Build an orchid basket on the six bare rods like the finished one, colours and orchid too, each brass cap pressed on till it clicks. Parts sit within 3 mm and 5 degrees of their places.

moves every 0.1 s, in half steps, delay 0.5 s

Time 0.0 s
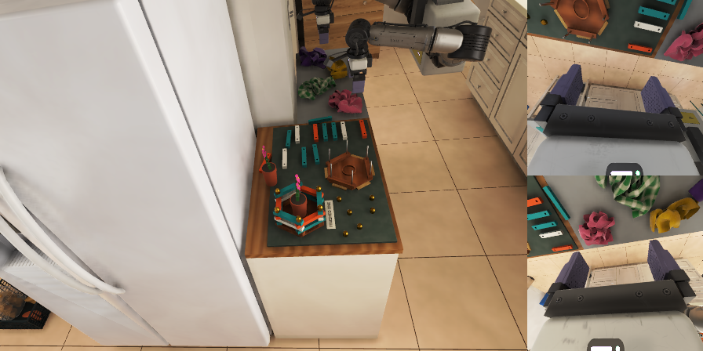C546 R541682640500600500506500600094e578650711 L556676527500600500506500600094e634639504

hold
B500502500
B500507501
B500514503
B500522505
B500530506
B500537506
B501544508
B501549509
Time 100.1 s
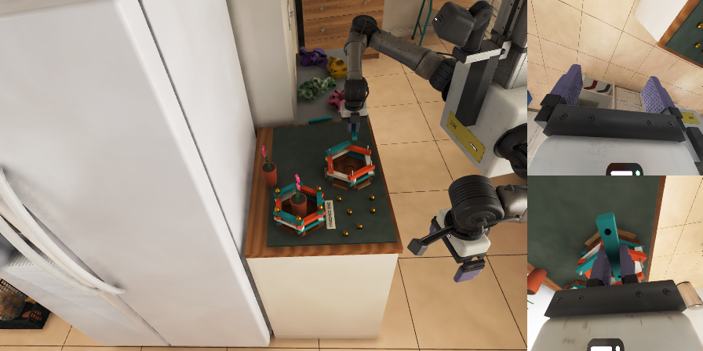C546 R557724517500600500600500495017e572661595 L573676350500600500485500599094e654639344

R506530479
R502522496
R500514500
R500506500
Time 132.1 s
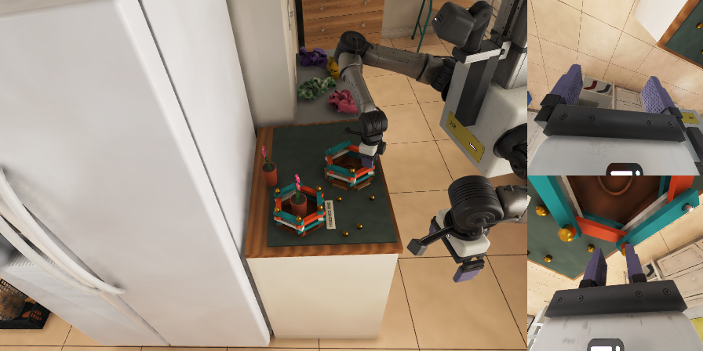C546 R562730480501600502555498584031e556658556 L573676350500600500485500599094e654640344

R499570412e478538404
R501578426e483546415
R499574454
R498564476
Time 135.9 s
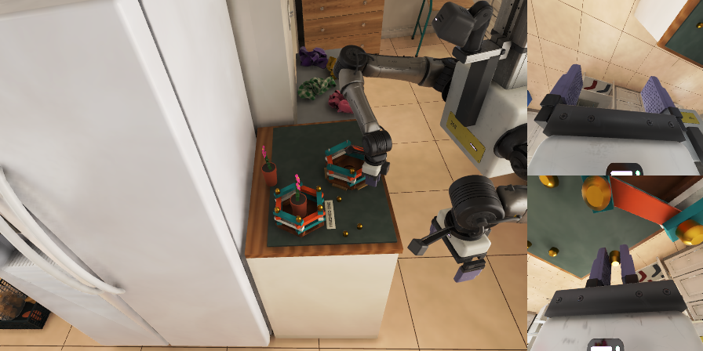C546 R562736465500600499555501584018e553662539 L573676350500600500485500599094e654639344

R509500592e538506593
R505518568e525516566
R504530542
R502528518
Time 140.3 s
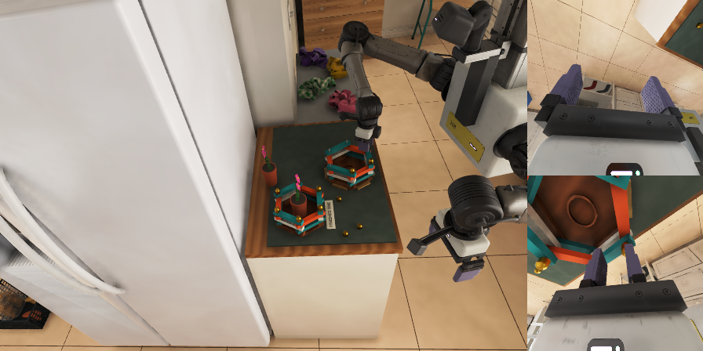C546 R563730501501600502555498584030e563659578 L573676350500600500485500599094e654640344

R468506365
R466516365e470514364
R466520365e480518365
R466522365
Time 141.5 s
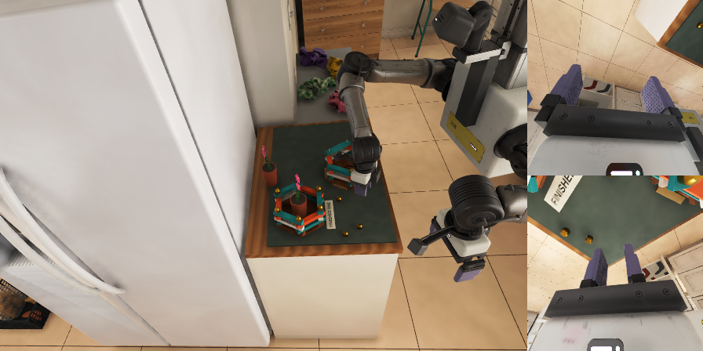C546 R548730441501600500555500584030e555666517 L573676350500600500485500599094e654639344

R498518500
hold
hold
hold
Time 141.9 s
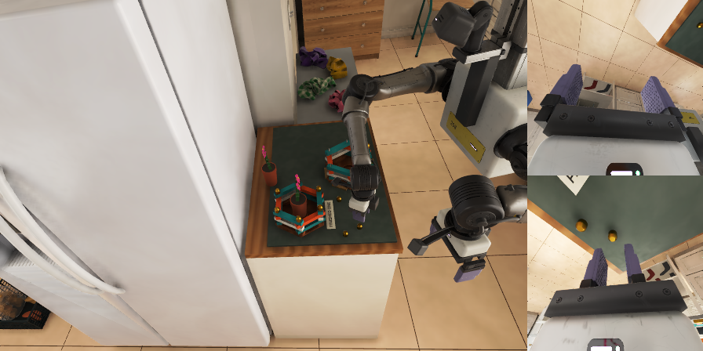C546 R545742429501600500555500584030e556675507 L573676350500600500485500599094e654639344

R500510500
R498522502e501504492
R498532502e501510492
R498534500e499520494
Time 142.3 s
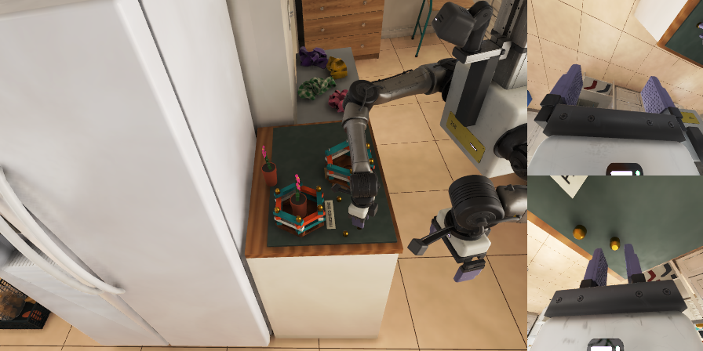C546 R545747428500600499555500584030e556678506 L573676350500600500485500599094e654639344

R500532500
R502522500
R500510500
hold
hold
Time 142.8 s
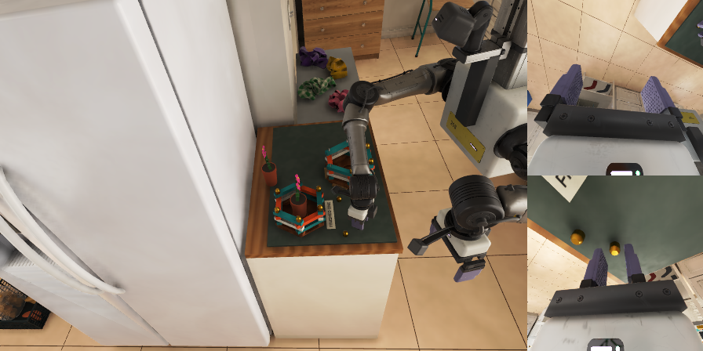C546 R544752428500600500555500584030e556680505 L573676350500600500485500599094e654639344

hold
R500500500500500500470
hold
hold
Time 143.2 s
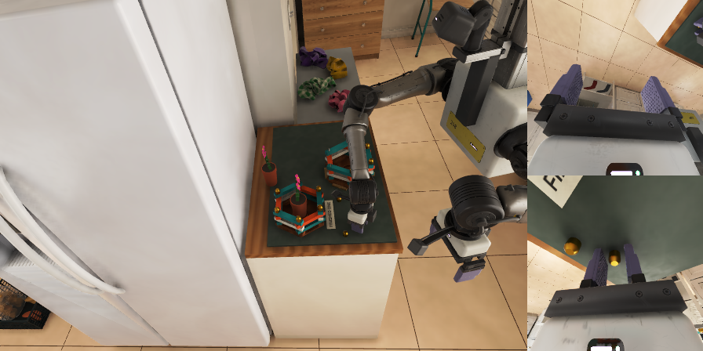C546 R544756428500600499555500584030e556682505 L573676350500600500485500599094e654639344

hold
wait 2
R500494500
R500480500
R497458508
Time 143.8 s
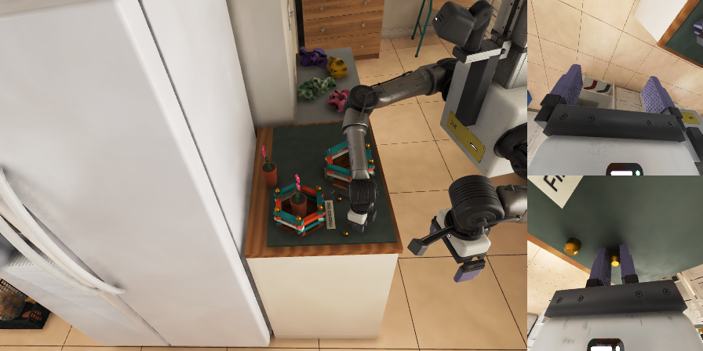C546 R544756428500600499555500584017e556682505 L573676350500600500485500599094e654639344

R492434525
R483422554
R474422583502500500500
R468432606
R466442618e491450613
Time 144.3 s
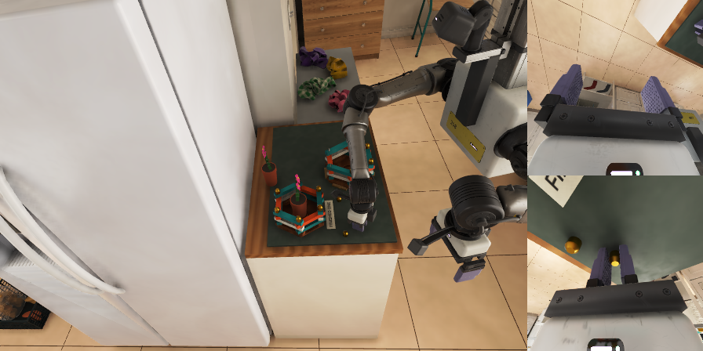C546 R544753429500600499555500584017e556680506 L573676350500600500485500599094e654639344

R466450622
R466450622
R466456618
R467464612
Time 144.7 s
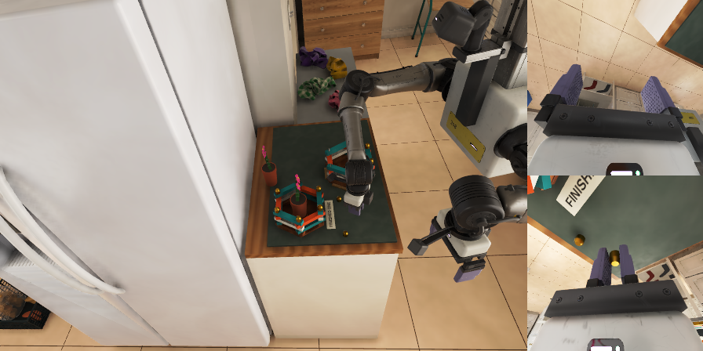C546 R540738441500600500555500584017e553669522 L573676350500600500485500599094e654639344

R472484597
R478506577e510502563
R485522550e506506540
R494526523
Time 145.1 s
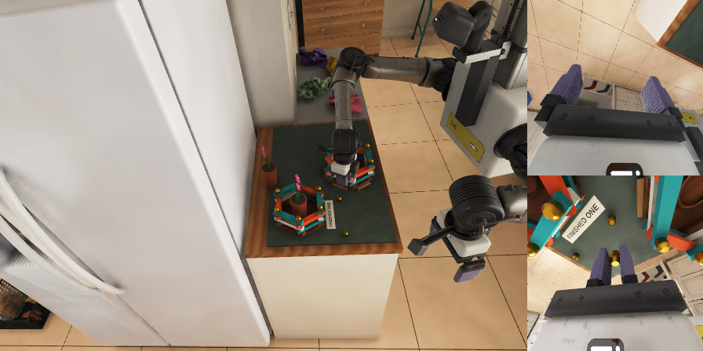C546 R534728463500600500555500584017e553662540 L573676350500600500485500599094e654639344

R499522506
R500514500
hold
hold
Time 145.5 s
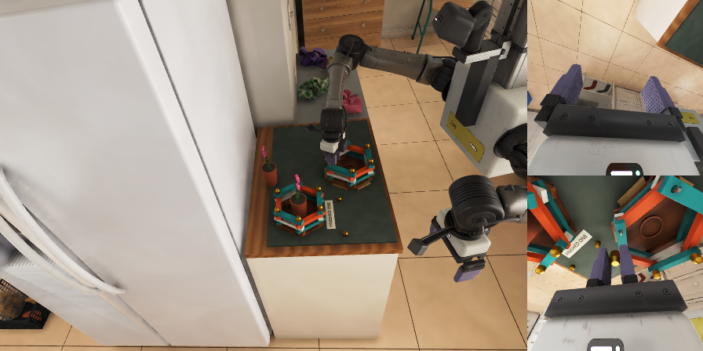C546 R528725484500600500555500584017e555661560 L573676350500600500485500599094e654639344

hold
R500506500
R500514500
R500520500
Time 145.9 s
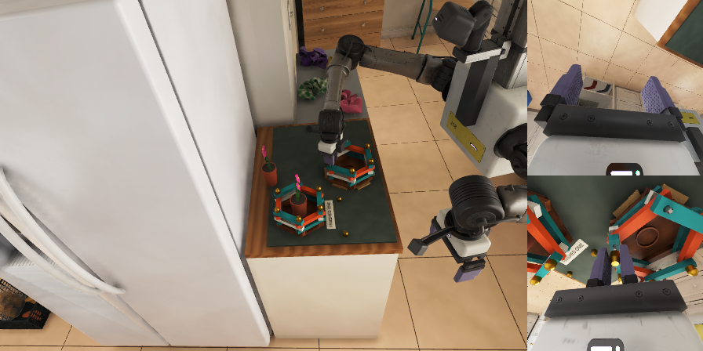C546 R528729486500600500555500584017e555663560 L573676350500600500485500599094e654639344

R500520500
R500516500
R500512500
R500508500
hold
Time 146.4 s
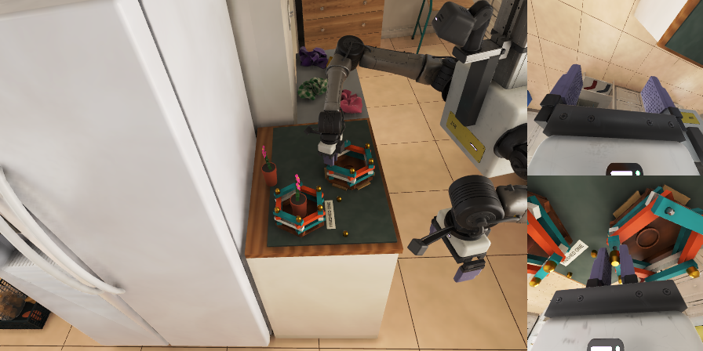C546 R528731486500600500555500584017e554664560 L573676350500600500485500599094e654639344

hold
R500504500500500500513
hold
hold
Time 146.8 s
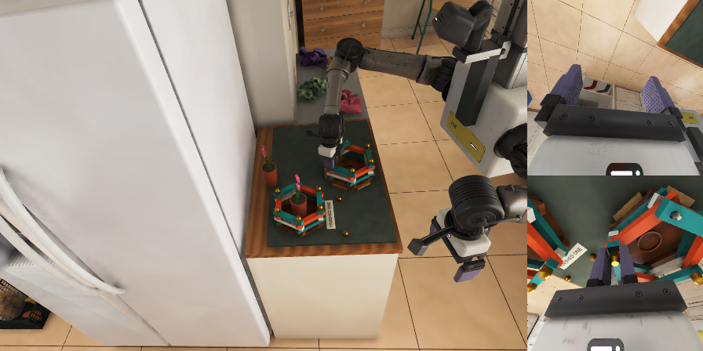C546 R528734486500600500555500584017e554665560 L573676350500600500485500599094e654639344

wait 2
R500500500
R500492500
R500478500
R495472492
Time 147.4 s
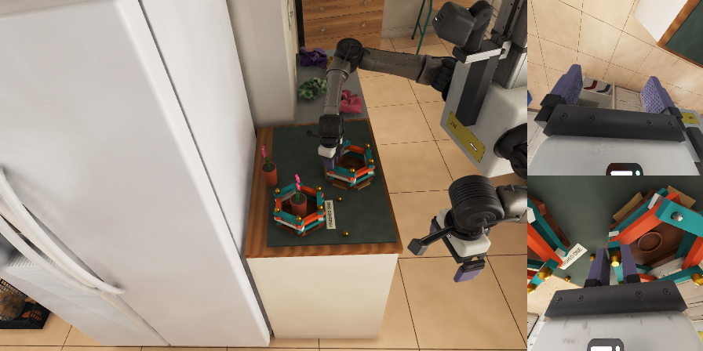C546 R528734486500600500555500584030e554666560 L573676350500600500485500599094e654639344

R486476477
R485492471
R490514483
R498528496
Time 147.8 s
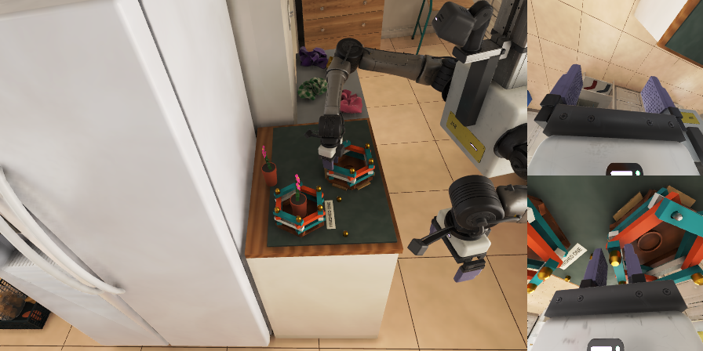C546 R528733486500600500555500584030e554666560 L573676350500600500485500599094e654639344

R500532502
R500534502
R500536502
hold
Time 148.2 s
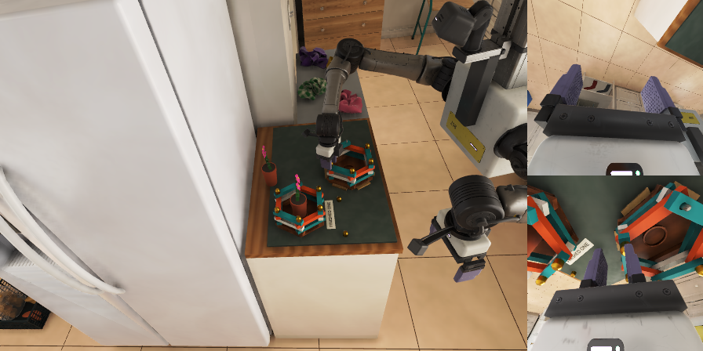C546 R525730482500600500555500584030e553665556 L573676350500600500485500599094e654639344

hold
R500522502
R502506500496498502500e503496506
R503478492496494502500
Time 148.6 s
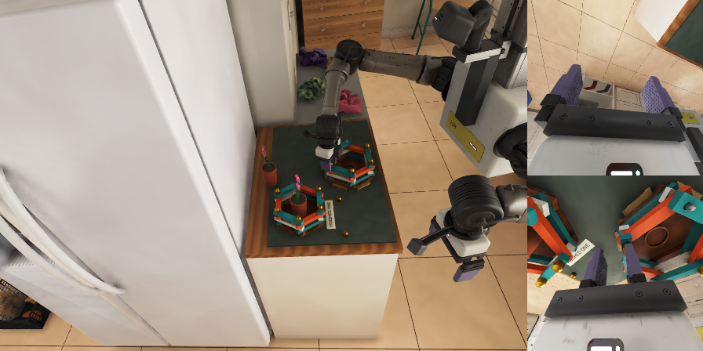C546 R525730482501600501555499584031e553665555 L573676350500600500485500599094e654639344

R508456477496488502500
R515480446498474502500
R524532419498462502500
R527570413500462500500
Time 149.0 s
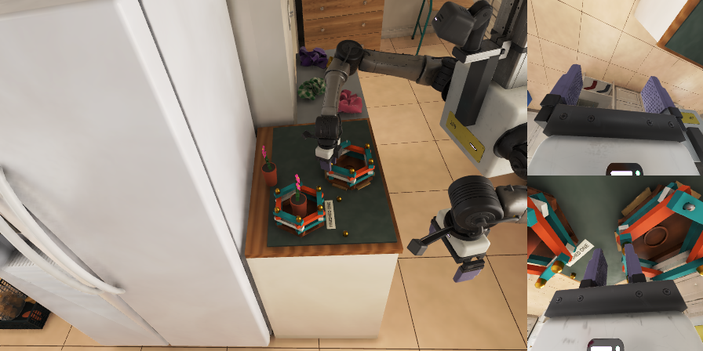C546 R525730482501600501555498584030e553665555 L573676350500600500485500599094e654639344

R523578427498468500500
R513574454500478500500e491542451
R508566475500486500500e495532468
R503548490
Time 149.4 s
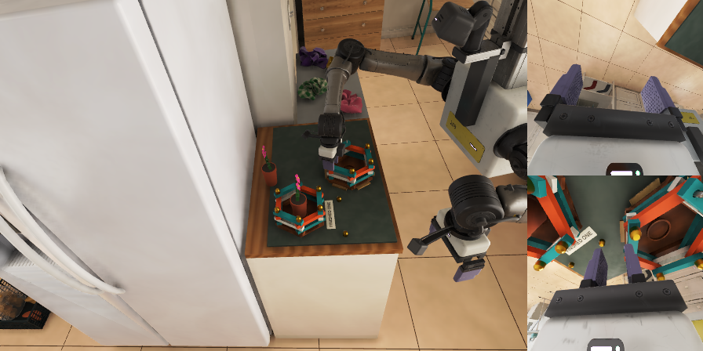C546 R528728472500600500540500592030e552664548 L573676350500600500485500599094e654639344

R502532498
R500516500
hold
hold
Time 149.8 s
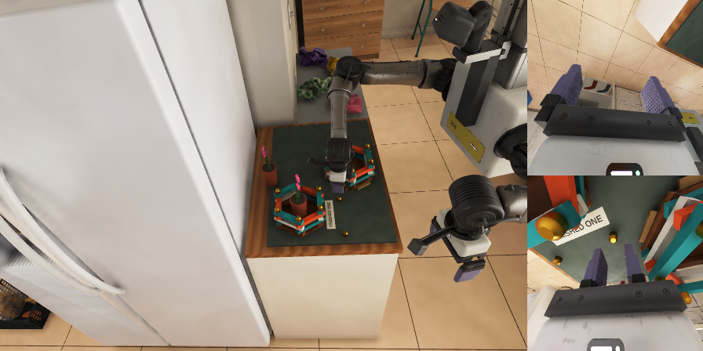C546 R532743461500600500523500597030e550673537 L573676350500600500485500599094e654639344

hold
R500508502
R498520502
R498532500
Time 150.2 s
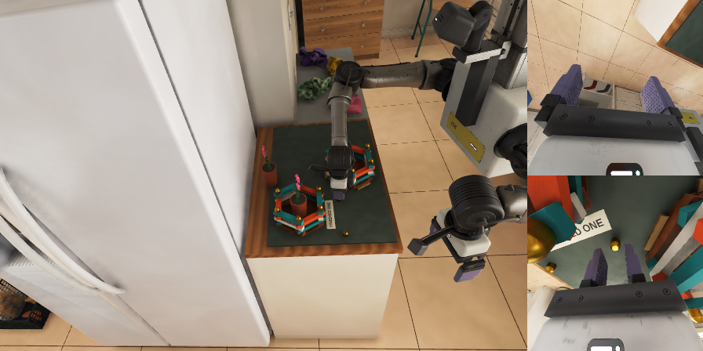C546 R532748460500600500523500597030e550675536 L573676350500600500485500599094e654639344

R500536500
R500530500
R500522500
hold
hold
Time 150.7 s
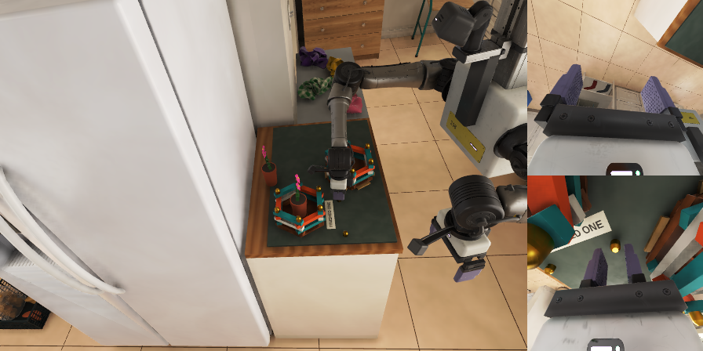C546 R531750461500600500523500597030e550678535 L573676350500600500485500599094e654639344

hold
hold
hold
R500500500500500500470
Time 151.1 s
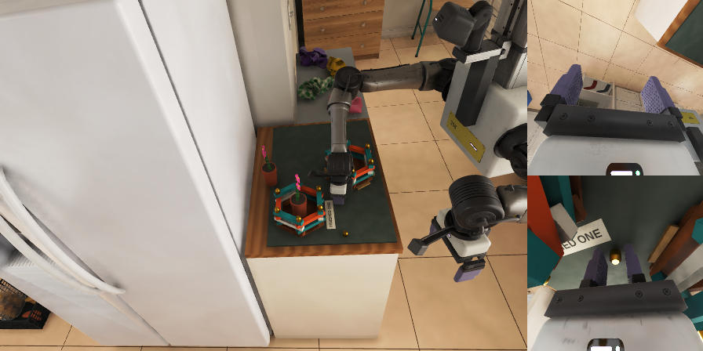C546 R531756461500600500523500597030e549681535 L573676350500600500485500599094e654639344

hold
hold
hold
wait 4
R500494500
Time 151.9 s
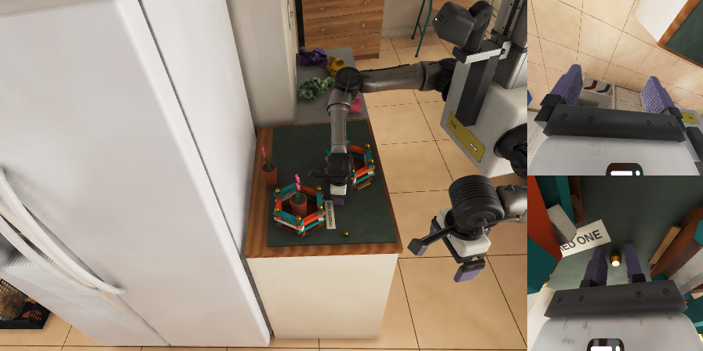C546 R531756461500600500523500597023e549680535 L573676350500600500485500599094e654639344

R500484500
R498460502
R499436506
R498414522
R498404544
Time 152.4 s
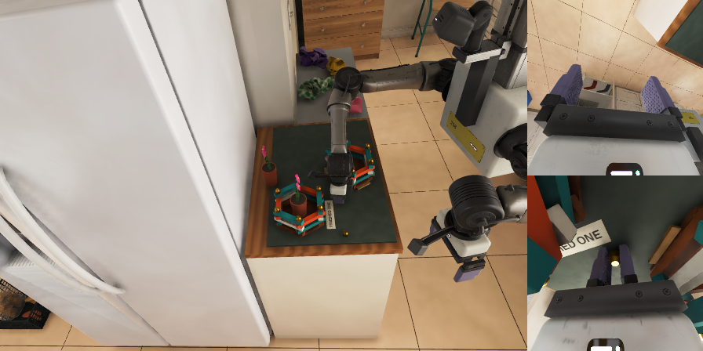C546 R531756461500600500523500597017e549680535 L573676350500600500485500599094e654639344

R497408573e516438579
R495424593
R493442607
R493458613
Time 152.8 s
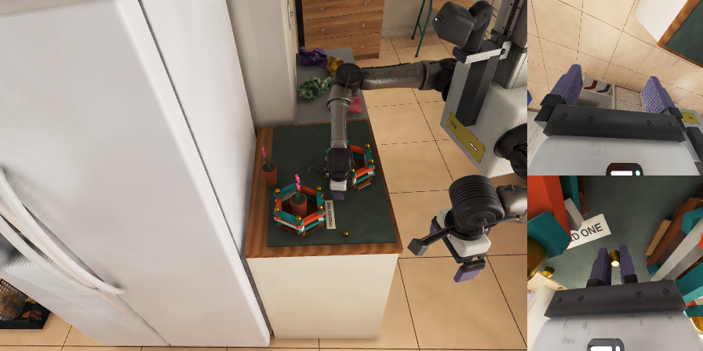C546 R531746462500600500523500597017e550674538 L573676350500600500485500599094e654639344

R493470613
R495480607e534492595
R495496591e530500577
R497518567e522508554
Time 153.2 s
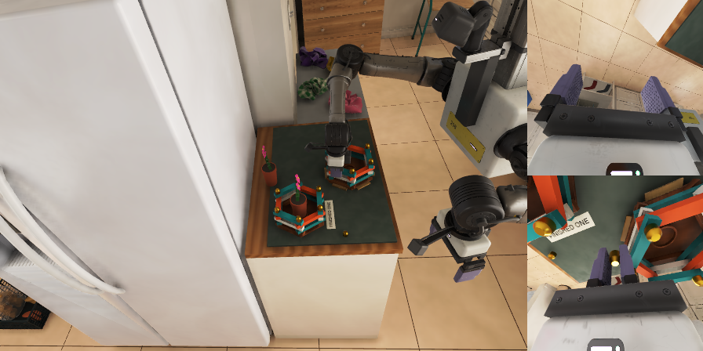C546 R531729477500600500523500597017e554663557 L573676350500600500485500599094e654639344

R498530540
R500528516500500500500
R498520504
R500512500
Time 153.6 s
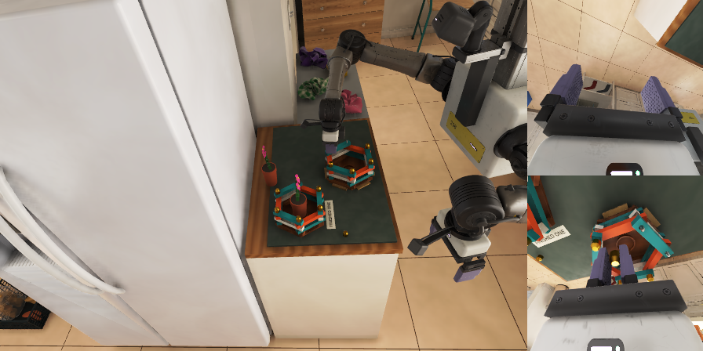C546 R529723500500600500523500597017e560662576 L573676350500600500485500599094e654639344

hold
hold
R500500498
hold
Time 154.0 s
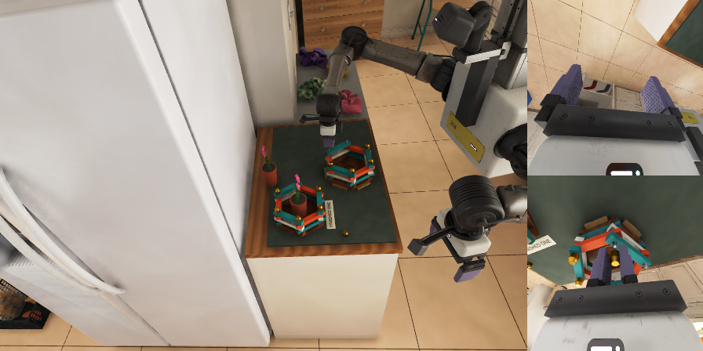C546 R529728507500600500523500597017e562665580 L573676350500600500485500599094e654639344

hold
R498506500
R498512500
R498518500
R498518498
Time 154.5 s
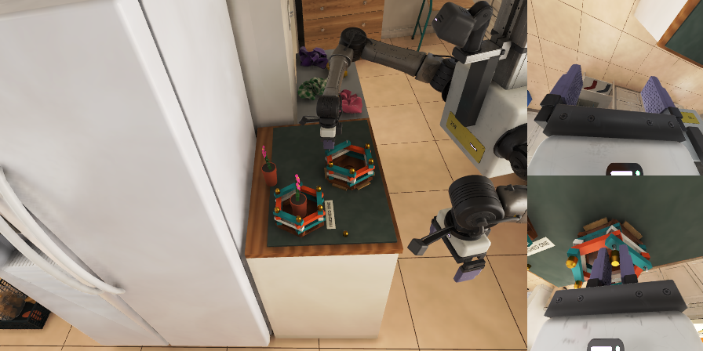C546 R529729507500600500523500597017e561665580 L573676350500600500485500599094e654639344

R500518500
R500516500
R500510500
hold
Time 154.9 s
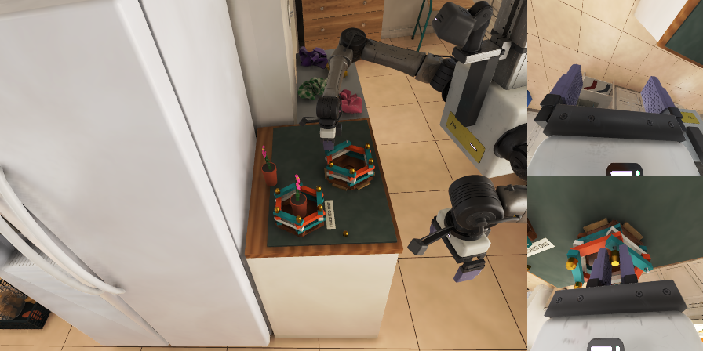C546 R529731507500600500523500597017e561666580 L573676350500600500485500599094e654639344

hold
R500506500500500500513
hold
hold
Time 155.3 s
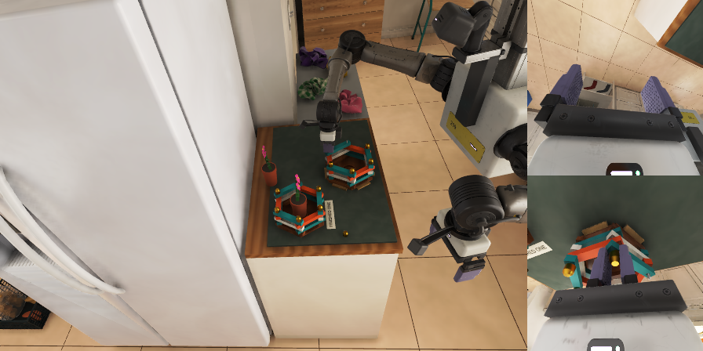C546 R529734507500600500523500597017e561668580 L573676350500600500485500599094e654639344

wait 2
R500498500
R500490500
R500478500
R497472490
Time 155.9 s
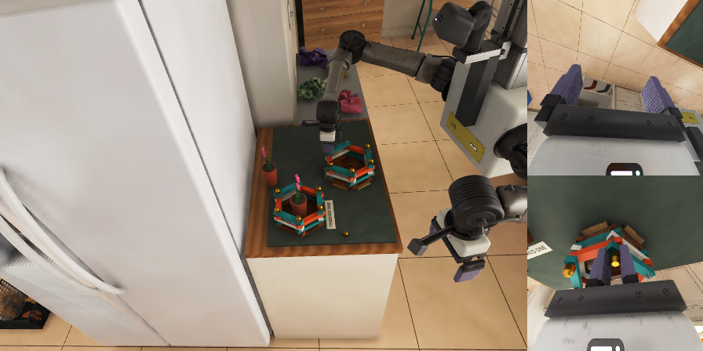C546 R529734507500600500523500597027e560668580 L573676350500600500485500599094e654639344

R495474472
R495492468
R496514480
R500528496
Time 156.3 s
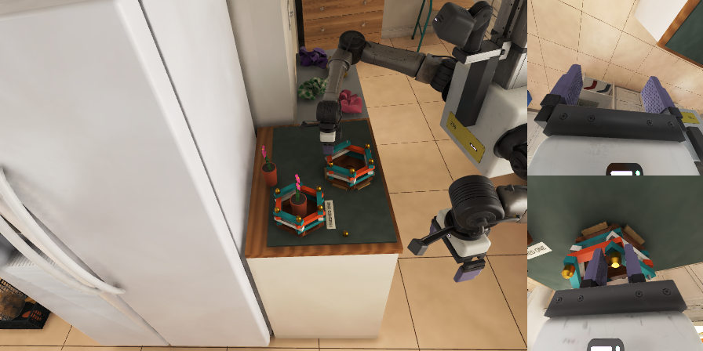C546 R529734507500600500523500597030e561668580 L573676350500600500485500599094e654639344

R500532500e496508496
R502536502
R502536500
hold
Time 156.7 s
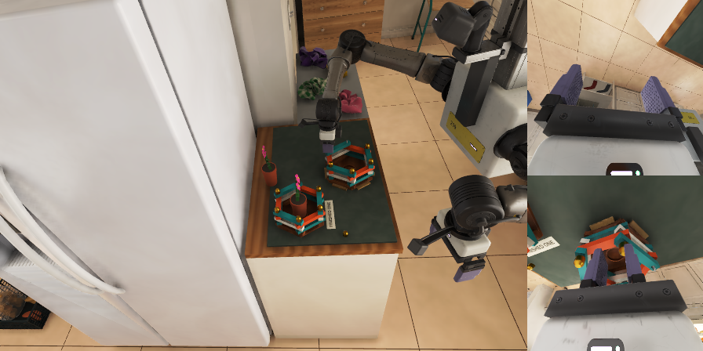C546 R528730502500600500523500597030e559666576 L573676350500600500485500599094e654639344

hold
hold
R502524500
R502508498
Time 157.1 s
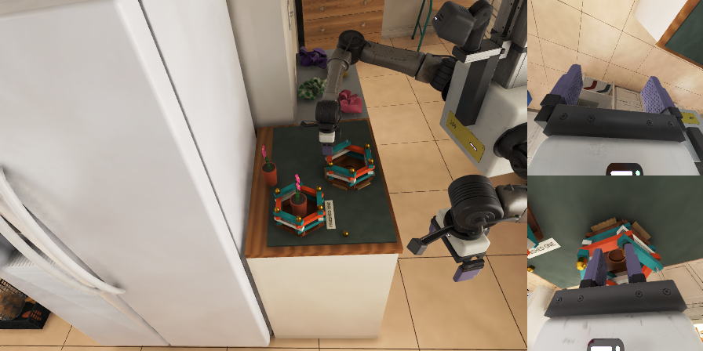C546 R527730502500600501523499597030e559665575 L573676350500600500485500599094e654639344

R503480488
R503454470
R503454431
R503478395e477482412
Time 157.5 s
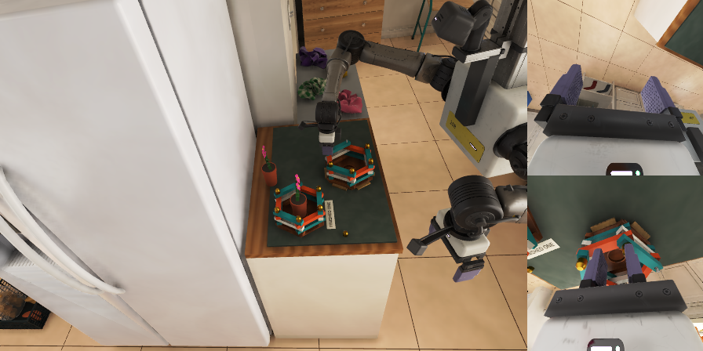C546 R527730502501600502523498597030e559665574 L573676350500600500485500599094e654639344

R505506375e471498390
R505518375e474508386
R506526377e480516383
R506530377e488520385
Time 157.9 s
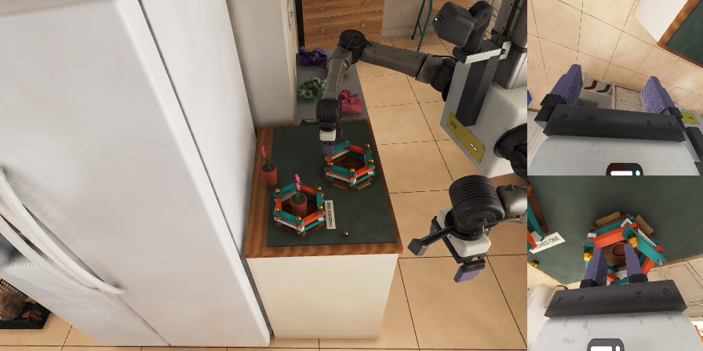C546 R528724496500600500523500597030e558663570 L573676350500600500485500599094e654639344

R505530375
R505530375
R506530377
R506532383
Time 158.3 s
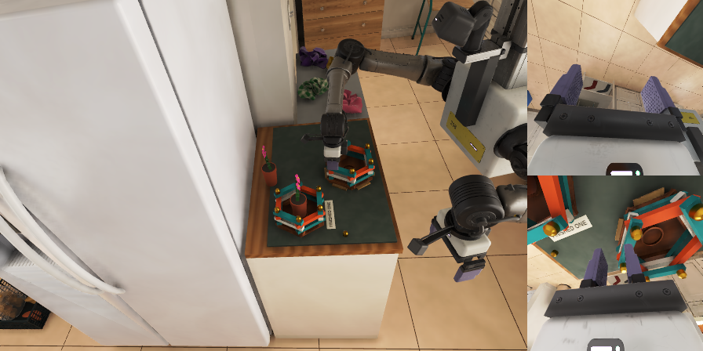C546 R529726470500600500523500597030e553663546 L573676350500600500485500599094e654639344

R505538391
R502544403
R501550432
R500552458
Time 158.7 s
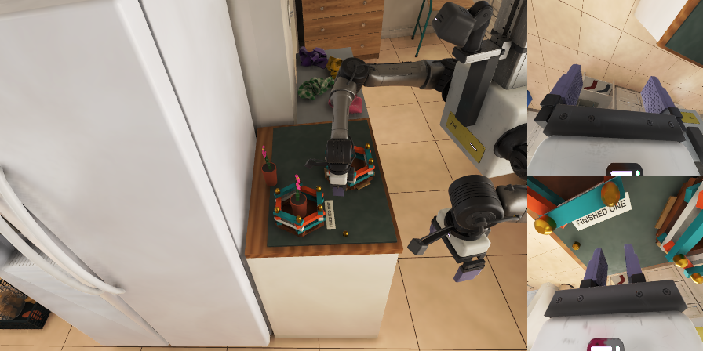C546 R530732444501600500523500597030e553670521 L573676350500600500485500599094e654639344

R498542482
R499528494
R498514500
hold
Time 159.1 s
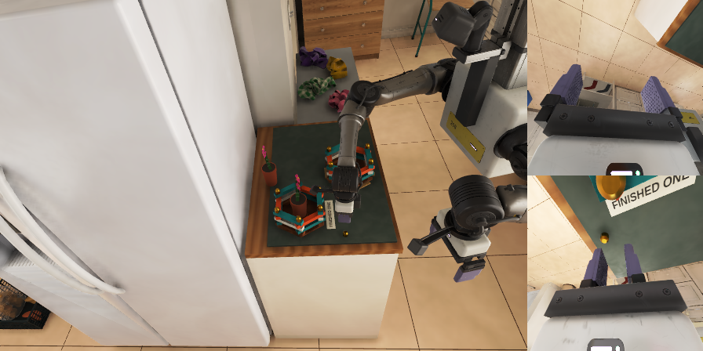C546 R531740426501600500523500597030e557677504 L573676350500600500485500599094e654639344

hold
hold
R498510500
R498520500
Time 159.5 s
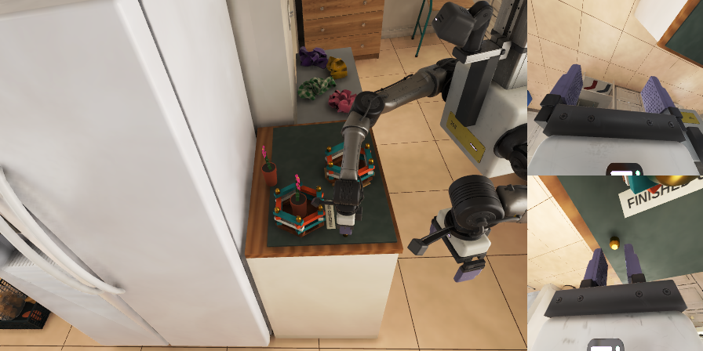C546 R531747422500600500523500597030e559684497 L573676350500600500485500599094e654639344

R500532500
R500536498
R500530498
R500522500
hold
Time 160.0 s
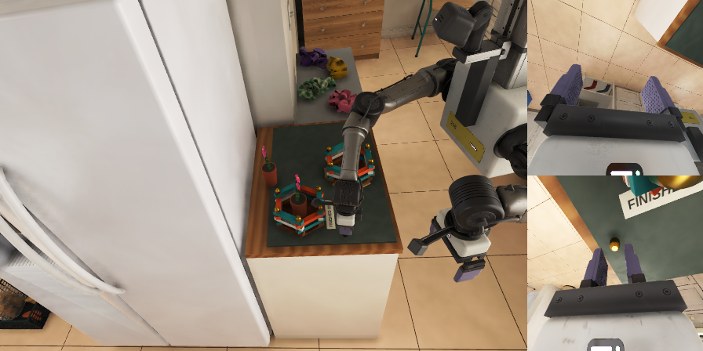C546 R531749422500600500523500597030e559685497 L573676350500600500485500599094e654639344

hold
R500500500
hold
R500500500500500500470
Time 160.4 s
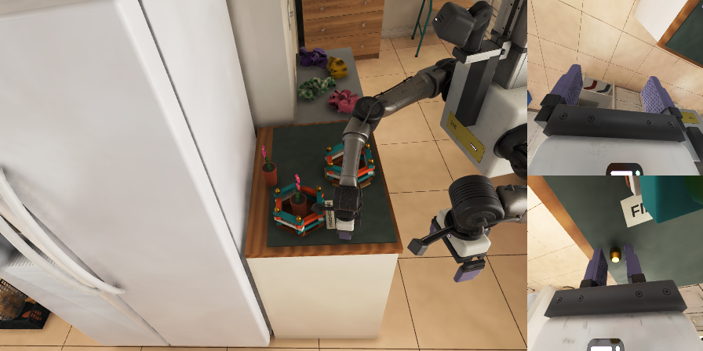C546 R531755422500600500523500597030e560689496 L573676350500600500485500599094e654639344

hold
hold
hold
hold
hold
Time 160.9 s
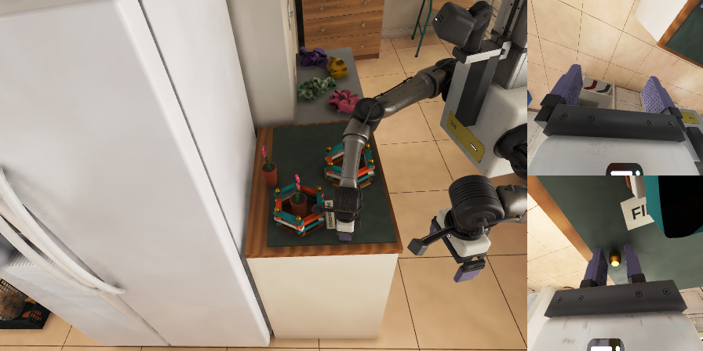C546 R531756422500600500523500597030e560690496 L573676350500600500485500599094e654639344

R500498500
R500488500
R500470500
R501442508
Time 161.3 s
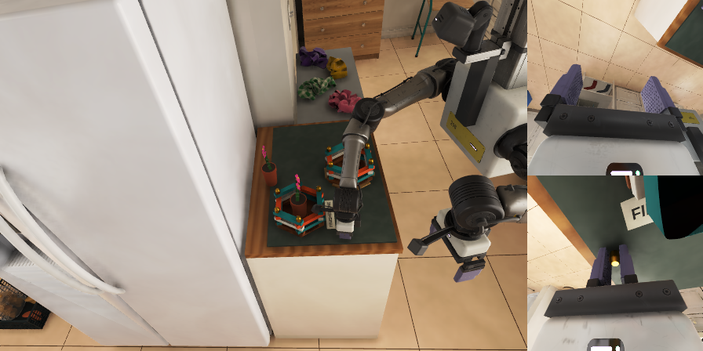C546 R531756422500600500523500597016e560690496 L573676350500600500485500599094e654639344

R502420520e489438529
R507412552
R514418583
R519436611
R522456622
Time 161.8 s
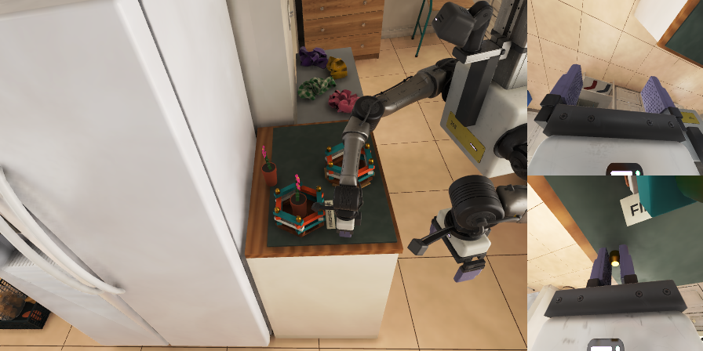C546 R531752422500600500523500597016e560688496 L573676350500600500485500599094e654639344

R523472626
R523478630
R523480630e505466630
R523478632e515466629
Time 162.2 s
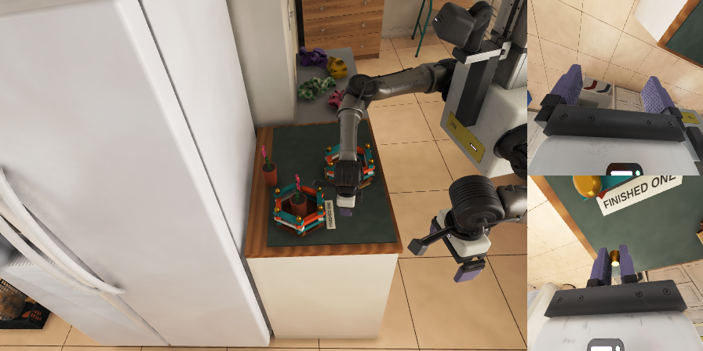C546 R534734438499600500523501597016e554670515 L573676350500600500485500599094e654639344

R521478631
R521480631
R523480630
R523482628e547494624
